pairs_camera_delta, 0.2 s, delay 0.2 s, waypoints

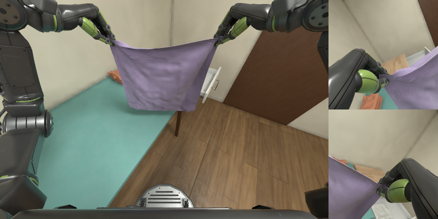R 179 -231 368, -35 23 91, -31 -94 12, 0, tips 16 42 125, 21 53 126, 4 48 126, -12 47 122, -27 49 109. L -180 -232 371, 36 24 90, -31 94 -12, 0, tips 14 -43 124, 21 -52 126, 3 -50 127, -13 -47 122, -28 -49 110. Base. Head 0 48. Camera 1363, 0 -67 -74

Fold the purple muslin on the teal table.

R: position x=+1 y=+0 z=+0 thumb thumb_x=+1 thumb_y=+19 thumb_z=-8 index index_x=-2 index_y=-13 index_z=-6 middle middle_x=+0 middle_y=-5 middle_z=-3 ring ring_x=+0 ring_y=+0 ring_z=+0 little little_x=+0 little_y=+0 little_z=+0 | L: position x=+1 y=+0 z=+0 thumb thumb_x=+3 thumb_y=-18 thumb_z=-7 index index_x=-1 index_y=+13 index_z=-5 middle middle_x=+1 middle_y=+7 middle_z=-4 ring ring_x=+0 ring_y=+0 ring_z=+0 little little_x=+0 little_y=-1 little_z=+0 | base forward=+7 left=+29 turn_left=-6.9
